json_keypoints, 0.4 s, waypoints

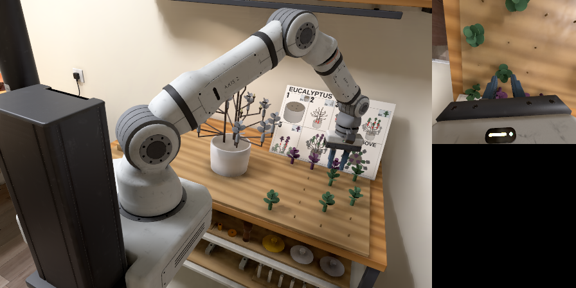R 584 -382 948, -1 0 -100, -26 96 0, 29. Base. Camera -368 -353 1466, 80 36 -48, 44 -90 5
{"arm": {"points": [585.8, -381.9, 1068.4, 590.8, -405.8, 948.4, 577.9, -358.6, 948.4]}, "base": [0.0, 0.0, 0.000]}

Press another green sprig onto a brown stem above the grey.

{"arm": {"points": [586.0, -381.7, 1046.8, 591.6, -405.7, 926.8, 578.0, -358.7, 926.8]}, "base": [0.1, 0.0, 0.000]}
